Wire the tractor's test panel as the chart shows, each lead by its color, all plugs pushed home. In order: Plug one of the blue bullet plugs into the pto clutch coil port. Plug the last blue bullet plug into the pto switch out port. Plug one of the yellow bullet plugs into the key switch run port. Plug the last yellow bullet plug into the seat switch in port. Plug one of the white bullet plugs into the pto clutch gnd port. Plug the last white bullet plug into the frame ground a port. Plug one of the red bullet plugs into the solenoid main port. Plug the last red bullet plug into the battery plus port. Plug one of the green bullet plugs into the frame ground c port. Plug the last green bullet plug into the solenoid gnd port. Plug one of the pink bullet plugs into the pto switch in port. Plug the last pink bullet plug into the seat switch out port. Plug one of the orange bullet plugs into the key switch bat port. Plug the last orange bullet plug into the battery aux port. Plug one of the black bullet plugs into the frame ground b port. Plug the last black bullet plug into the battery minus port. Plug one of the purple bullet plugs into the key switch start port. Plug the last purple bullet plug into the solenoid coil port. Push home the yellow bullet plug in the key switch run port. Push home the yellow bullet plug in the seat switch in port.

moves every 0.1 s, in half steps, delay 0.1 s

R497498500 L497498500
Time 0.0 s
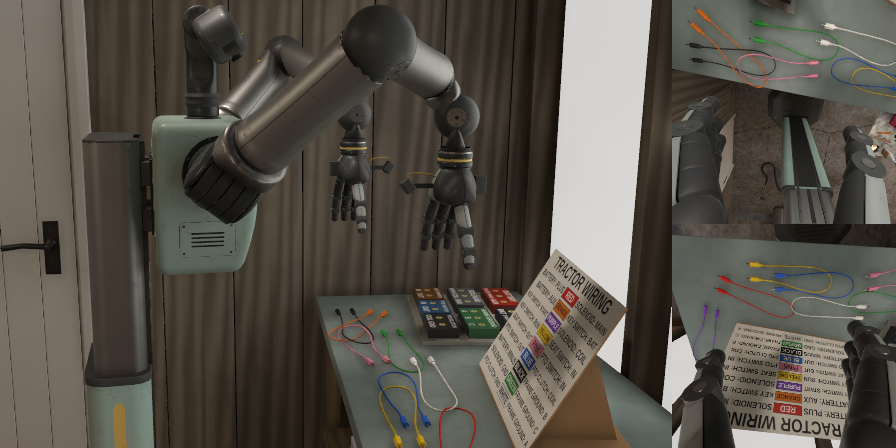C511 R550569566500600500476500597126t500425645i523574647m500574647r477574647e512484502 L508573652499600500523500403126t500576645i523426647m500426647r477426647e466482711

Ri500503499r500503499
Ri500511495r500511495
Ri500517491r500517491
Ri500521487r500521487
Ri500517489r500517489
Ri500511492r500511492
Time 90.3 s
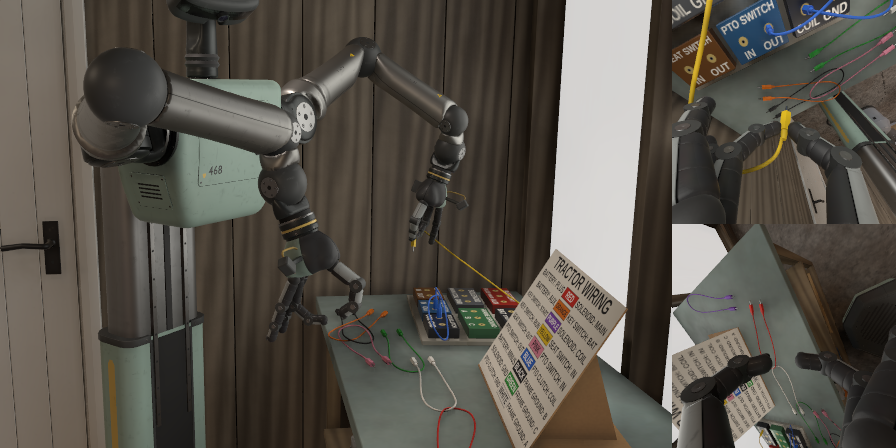C511 R499590528536593488411538527021t500479629i523603629m500519630r477602629e433500481 L551594713464593499457483411004t500512644i523423646m500491646r477416643e518479720

L536524611525496494500e554492448
L533532614527494493500e557506448
L527540615527494493500e562524449
L512564594523492494500e564546458
L500592570520488493500e558572474
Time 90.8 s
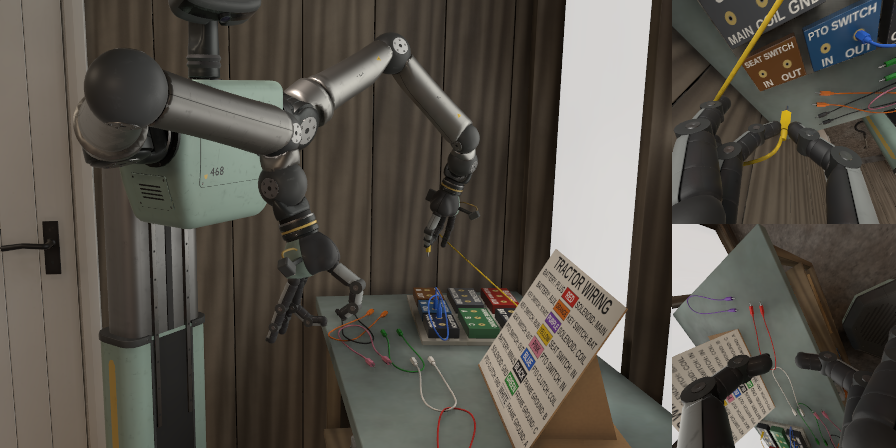C511 R499590527535593488411537527021t500479629i523603629m500519630r477602629e432499481 L564605737468593517453500412004t500512644i523438651m500490646r477421646e535483706

L488590550517486496500e535574498
L482566537
L480536531
hold
hold
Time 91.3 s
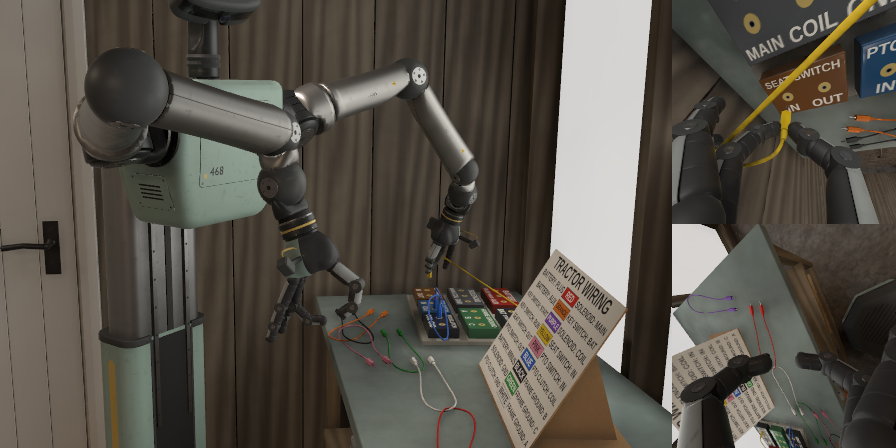C511 R499589528536593488411538527021t500479629i523603629m500519630r477602629e433499481 L564623744469592523455507411004t500512644i523425646m500490646r477423647e541496706

hold
hold
R497498500
hold
R495496503 L488498511
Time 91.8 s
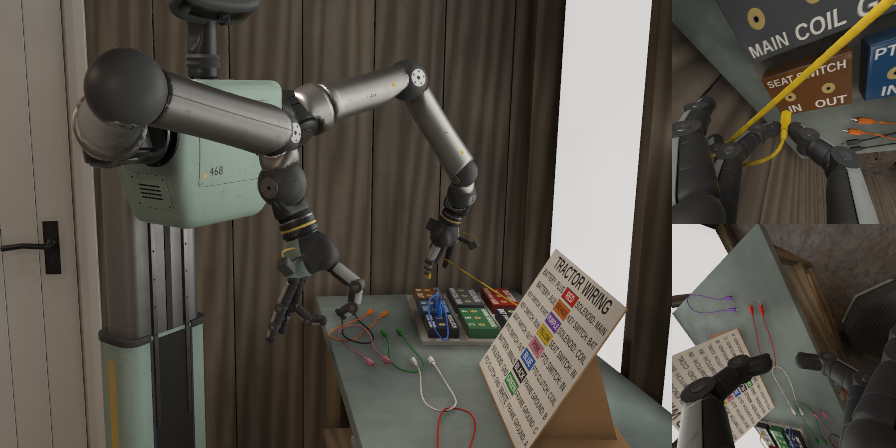C511 R499590528535593488411537527021t500479629i523603629m500519630r477602629e433500481 L564623744469592523456508410004t500512644i523422645m500490646r477423647e541496706

hold
hold
hold
hold
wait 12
L480510514499492498500
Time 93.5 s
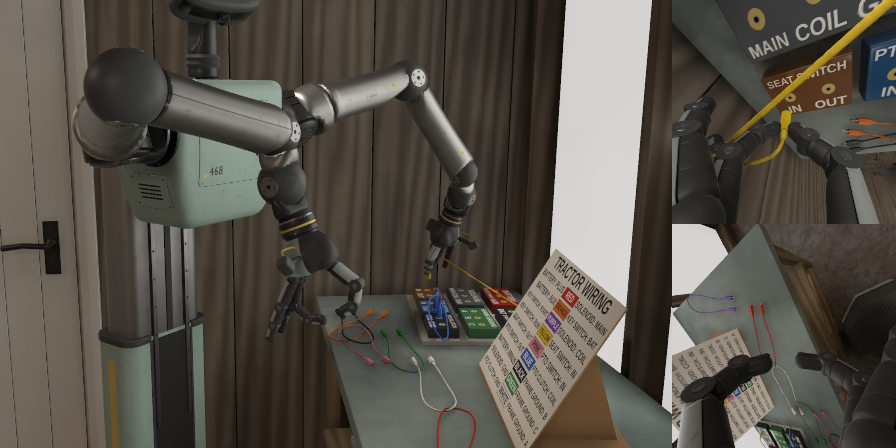C511 R499589528536593488411538527021t500479629i523603629m500519630r477602629e433499481 L564623744469592523456508410004t500512644i523422645m500490646r477423647e541496706

L473522517499490498500
L474522516
L481516515
L485510513
L488506511
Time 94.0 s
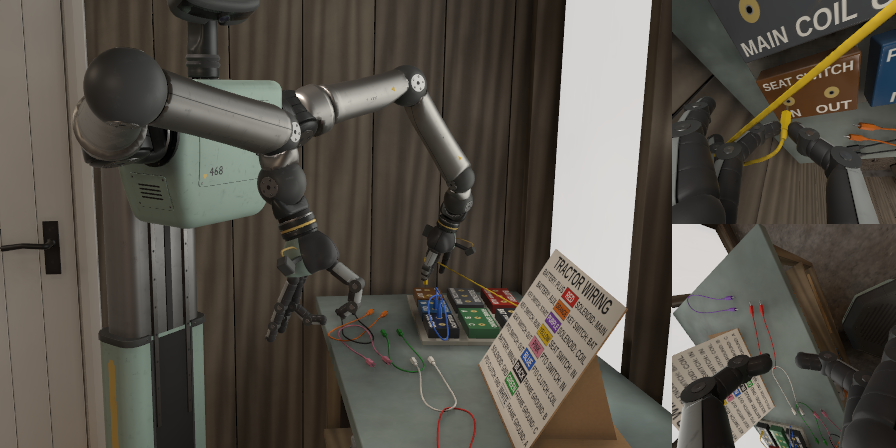C511 R499589528535593488411538527021t500479629i523603629m500519630r477602629e433499481 L562629745469592522458508409004t500512644i523422645m500490646r477422647e541500707

hold
hold
L488504511
hold
hold
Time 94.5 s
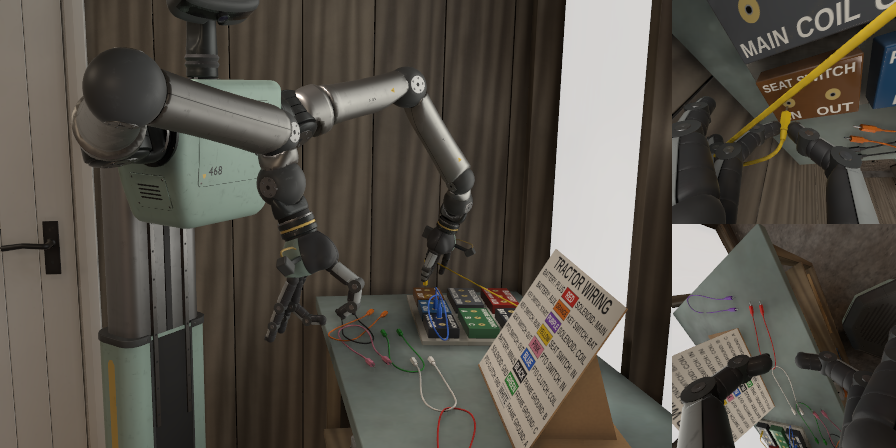C511 R499590528536593488411538527021t500479629i523603629m500519630r477602629e433500481 L562629745469592523458508409004t500512644i523422645m500490646r477422647e541500707

L486500512
L489496512
L500496517
L510496525
L516498526
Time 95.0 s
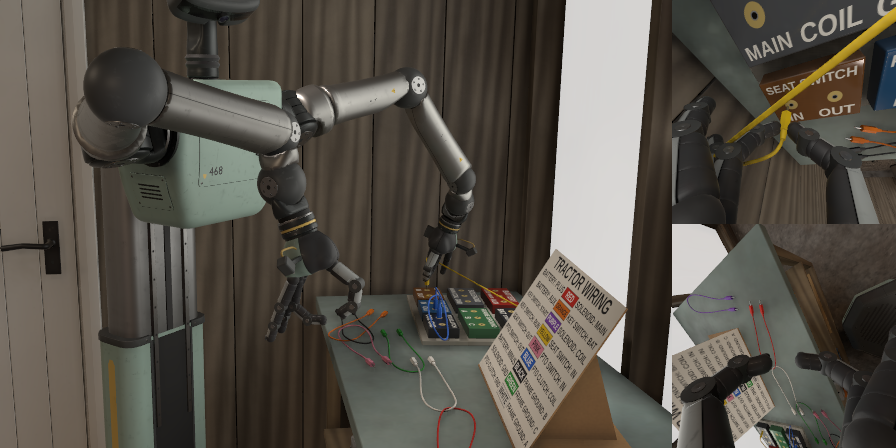C511 R499589528535593488411538527021t500479629i523603629m500519630r477602629e433500481 L564629746469592522458508409004t500512644i523422645m500490646r477422647e541501707

L516496526
L505488521
L493480515
L476478504
L464480494
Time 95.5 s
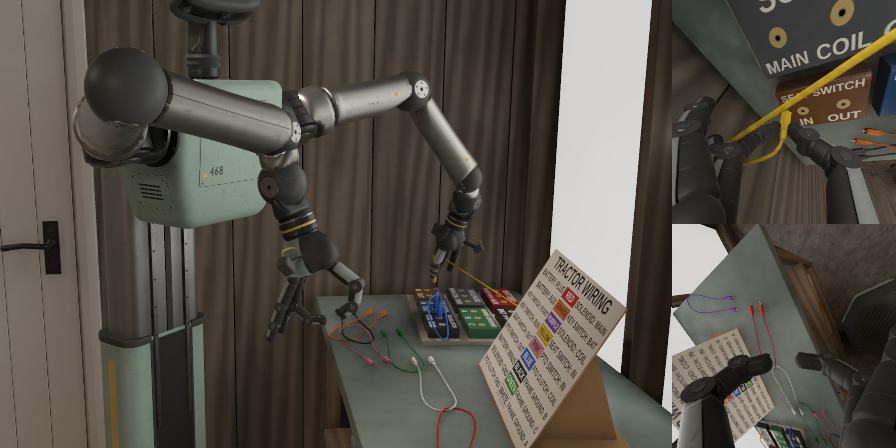C511 R499590528535593488411538527021t500479629i523603629m500519630r477602629e433499481 L567626747469592522458508410004t500512644i523422645m500490646r477422647e542500706

L461484493
L462486497
L472490502
L483494507
hold
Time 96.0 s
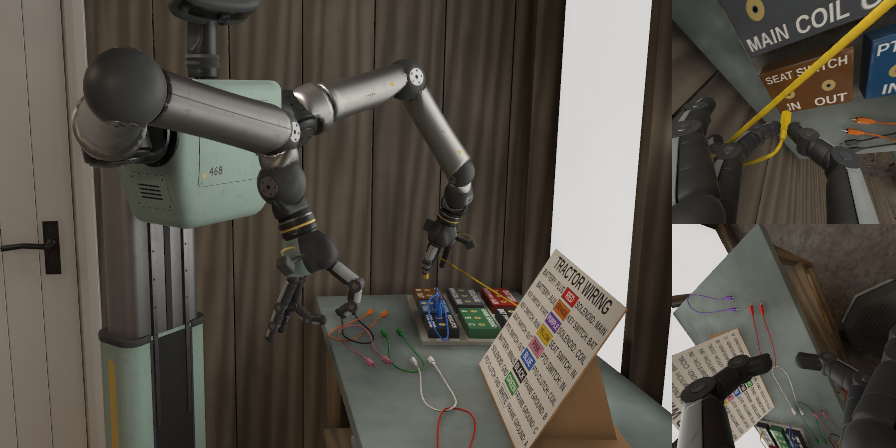C511 R499589528536593488411538527021t500479629i523603629m500519630r477602629e433499481 L562624744469592522458508409004t500512644i523422645m500490646r477422646e540495707

hold
L490500510502494499500
L490506510
L490512507503494498500
L492514506
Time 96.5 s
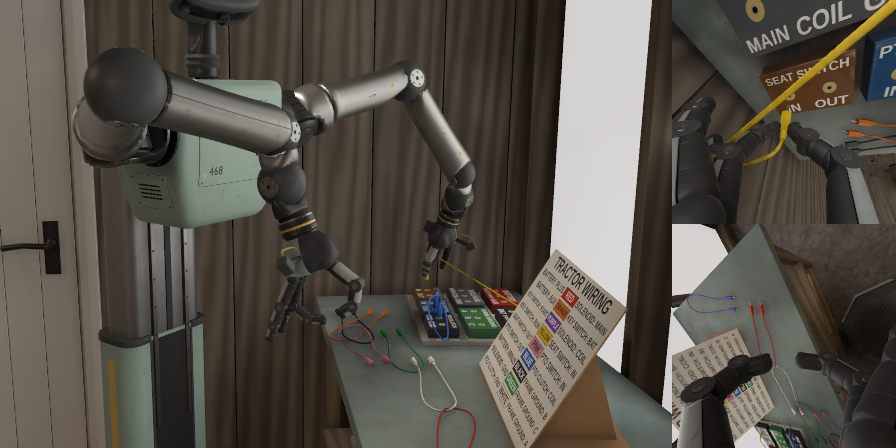C511 R499589528536593488411538527021t500479629i523603629m500519630r477602629e433499481 L562626744469592524459510409004t500512644i523422645m500490646r477422646e540497707

L492512506502496499500
L493508507
L493506507
L490508507
L489508505
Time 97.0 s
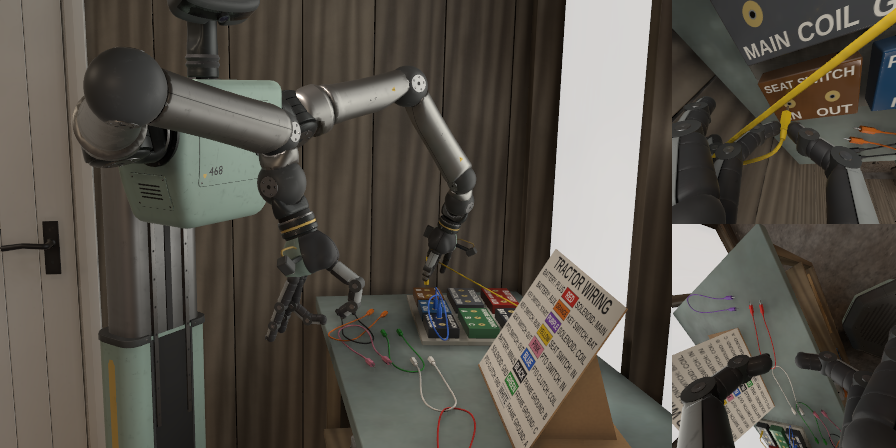C511 R499589528536593488411538527021t500479629i523603629m500519630r477602629e433500481 L563629744469592525459511409004t500512644i523422645m500490646r477421646e541500707

L492508506
hold
R498498501
hold
hold
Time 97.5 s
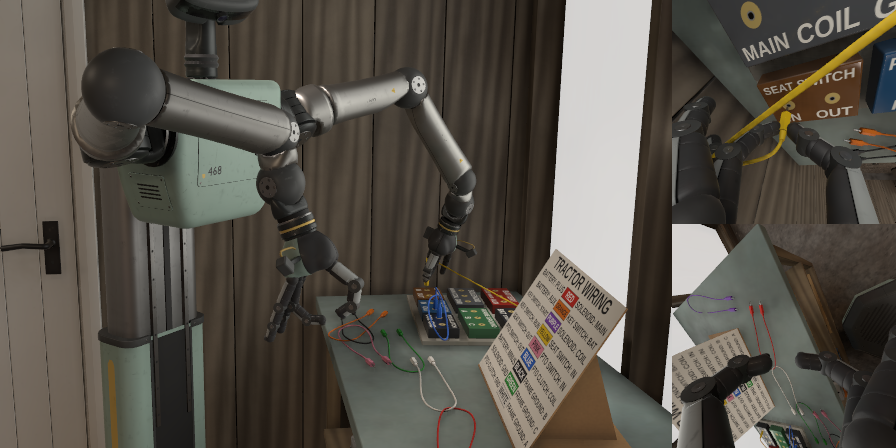C511 R499589528536593488411538527021t500479629i523603629m500519630r477602629e433500481 L563629744470592525459511409004t500511643i523422645m500490646r477420646e542500706

L490496507
L490488507
L490490507500496497500
L489496505501496494500
L486502505
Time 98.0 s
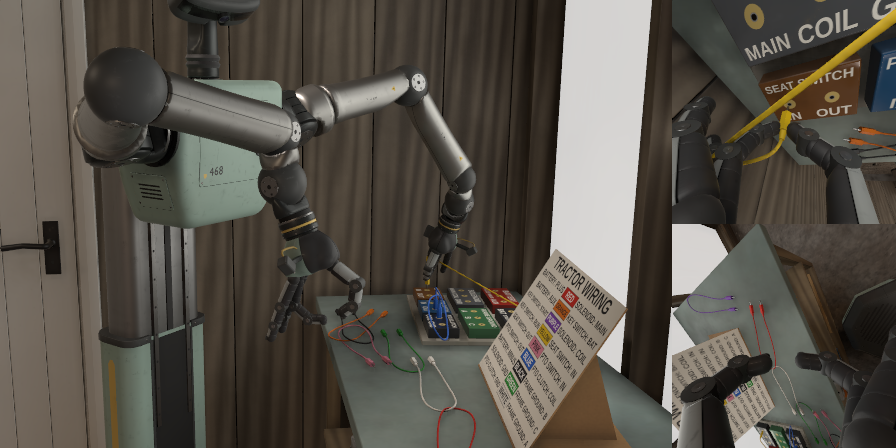C511 R499589528535593488411538527021t500479629i523603629m500519630r477602629e433500481 L563628744471593525459512409004t500511643i523422645m500490646r477420646e541498707

L489506505
L490508507
L493508507
hold
hold
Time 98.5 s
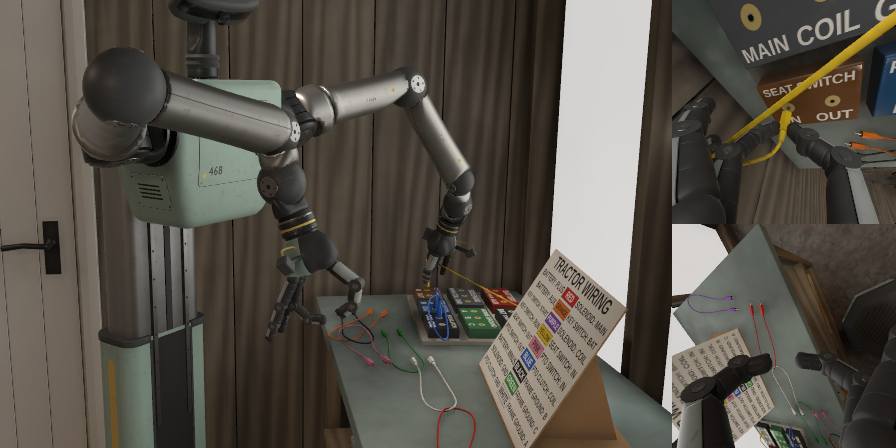C511 R499589528536593488411538527021t500479629i523603629m500519630r477602629e433500481 L563630744471593525459512409004t500511643i523422645m500490646r477420645e541500707

hold
L490506507501496502500
L492512506505496504500
L490516507
L490516507
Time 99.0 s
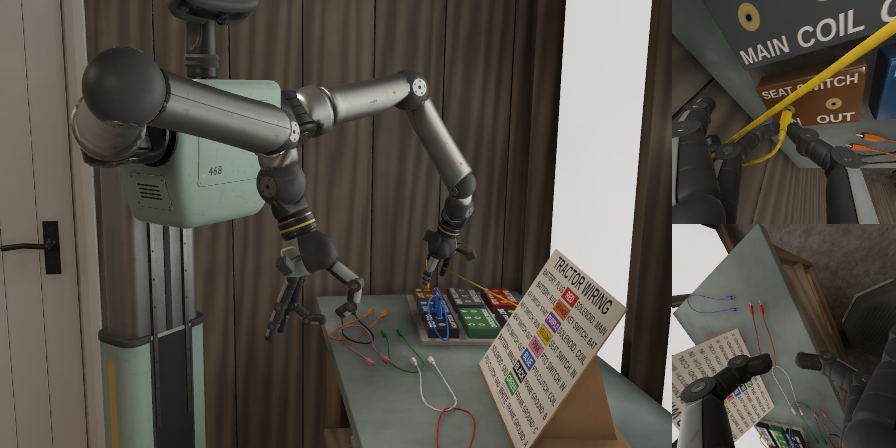C511 R499589528536593488411538527021t500479629i523603629m500519630r477602629e433499481 L563631744470591527460513410004t500511643i523422645m500489646r477419645e542502706

L490518507
L490520507t500476487
hold
hold
L490504510
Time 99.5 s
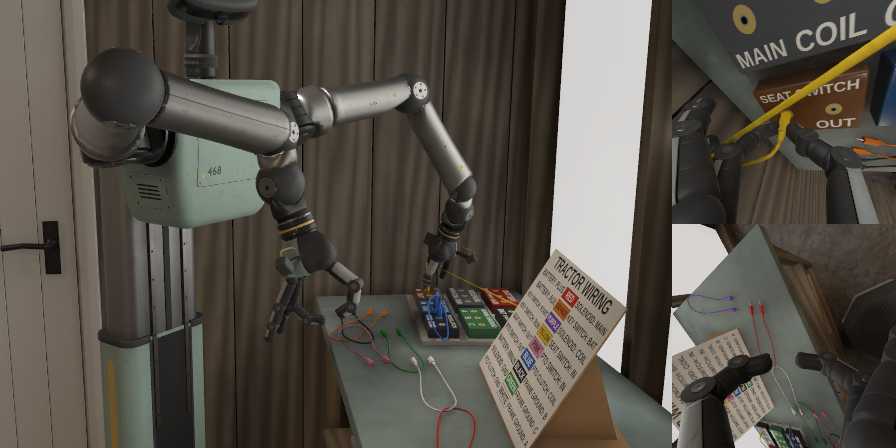C511 R499589528536593488411538527021t500479629i523603629m500519630r477602629e433500481 L563633744470591527460514409004t500510642i523422645m500489646r477418645e543504706

L490498510
L489498508
hold
hold
hold
Lt500509500m500500498
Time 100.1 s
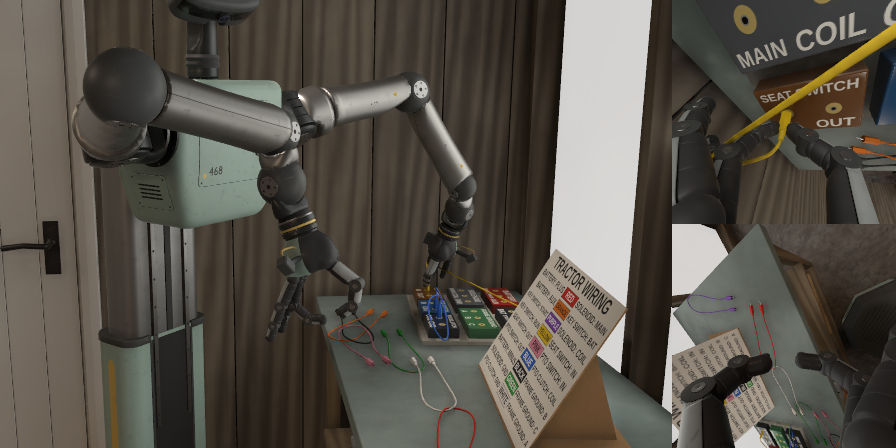C511 R499589528536593488411538527021t500479629i523603629m500519630r477602629e433500481 L563632744470591527460513409004t500511643i523422645m500489646r477419645e542503706

Lt500514499m500493499
Lr500507503
L490498507t500511499m500492499
Lt500502501m500495501
Lt500498502m500498502r500498499
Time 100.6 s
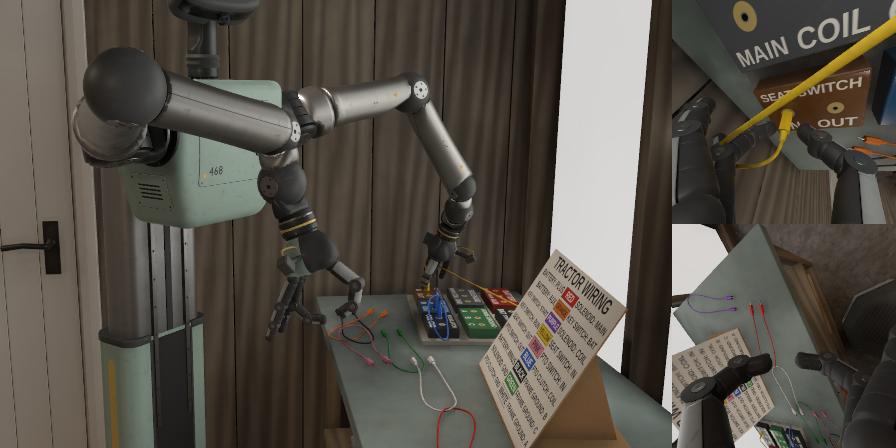C511 R499589528536593488411538527021t500479629i523603629m500519630r477602629e433500481 L562633744470591527460513410023t500524642i523422645m500484644r477429650e542503706

Lt500497503m500500502
hold
hold
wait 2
Lr500493497
hold
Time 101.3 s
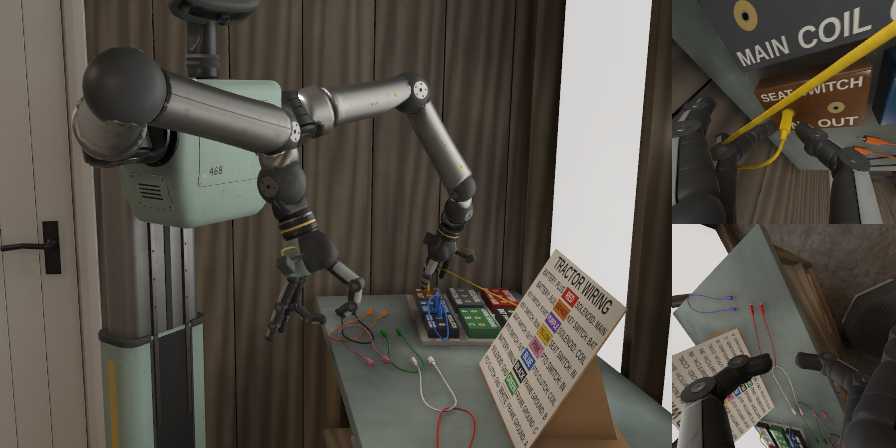C511 R499589528536593488411538527021t500479629i523603629m500519630r477602629e433500481 L562633744470591527460513410019t500521645i523422645m500485646r477429650e542503706

Lr500497498
Lr500499500
Lr500502500
Lr500505501
hold
Lr500505501
Lr500505501
Lr500505501
Lr500505500
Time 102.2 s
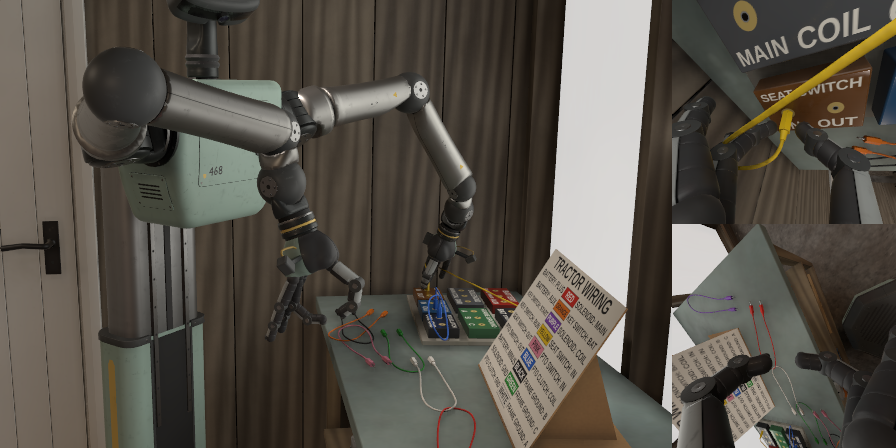C511 R499589528536593488411538527021t500479629i523603629m500519630r477602629e433500481 L562633744470591527460513410018t500521645i523422645m500485646r477444652e543503706

Lr500504500
L493496505500500500500r500504500
L493496505500510500500r500505500e496498505
L492494503499522498500e497490502
L494492502499538498500r500504499e500478493
L494490502500550500500r500504499e507472478
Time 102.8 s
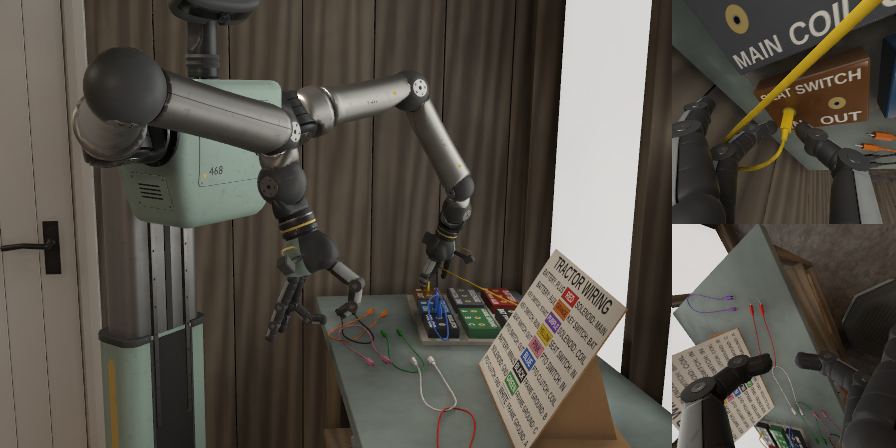C511 R499589528536593488411538527021t500479629i523603629m500519630r477602629e433500481 L562632745475591532444513418019t500521645i523422645m500485646r477450652e542500705

L496488501500556500500r500505499e522468448
L498486497500556500500r500506499e541472408
L498482497500550500500r500506499e545484390
L497478495499540498500r500506499e539498395
L497472492499526498500r500505498e522496424
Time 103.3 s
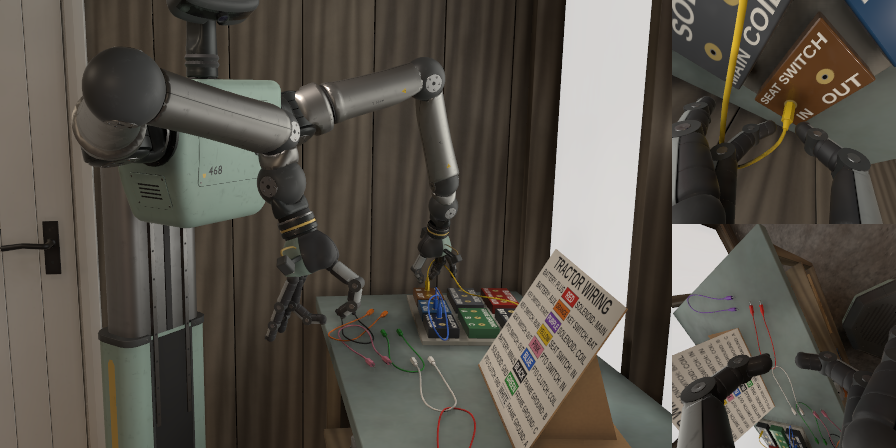C511 R499590528535593488411537527021t500479629i523603629m500519630r477602629e433500481 L562628745492591540413513453019t500521645i523422645m500484646r477459651e551495683

L499466488499514498500r500505498e509486450
L501464484r500505498e501476463
L502460479r500504498e495468469
L503454473r500503498e488458476
L505448469e485452481
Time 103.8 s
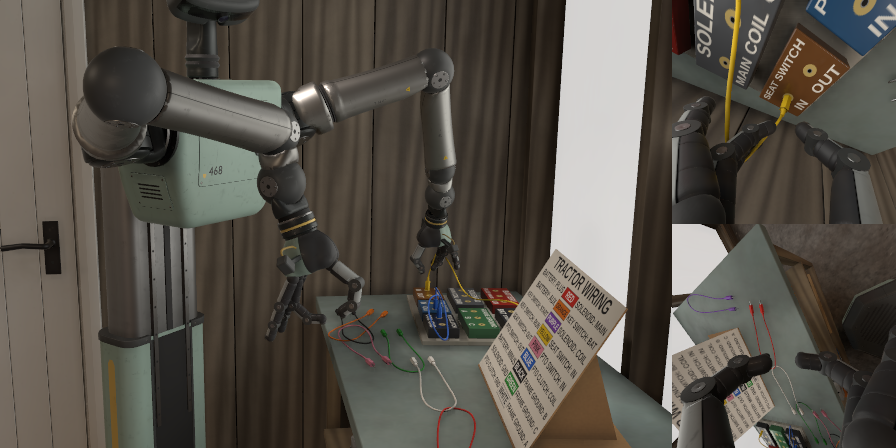C511 R499589528535593488411538527021t500479629i523603629m500519630r477602629e433500481 L563620739494592539410512458020t500521645i523422645m500484646r477472648e551488673

L508440473503492500500e477442494
L504442468500484500500e469440512
L500452476500480500500e470452521
L500458483500482500500e474462518
L501476492500488500500e485480510
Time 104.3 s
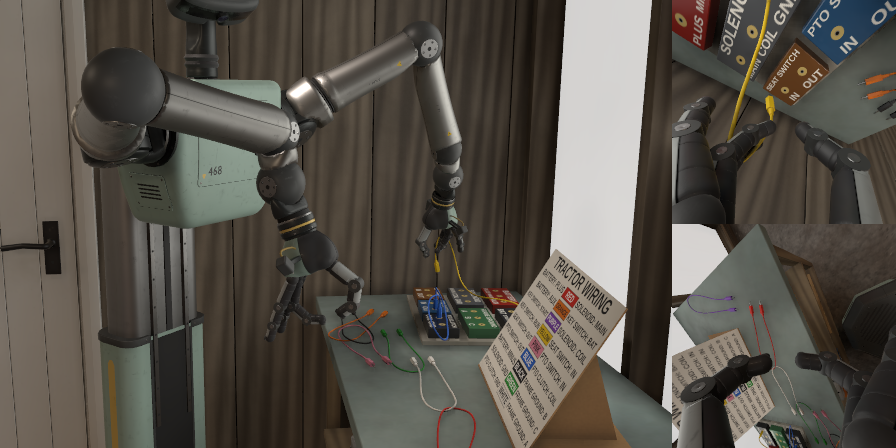C511 R499589528536593488411538527021t500479629i523603629m500519630r477602629e433500481 L564606733490592539416513448020t500521645i523422645m500484646r477469647e544474675

L499492496e497496502
hold
hold
hold
hold
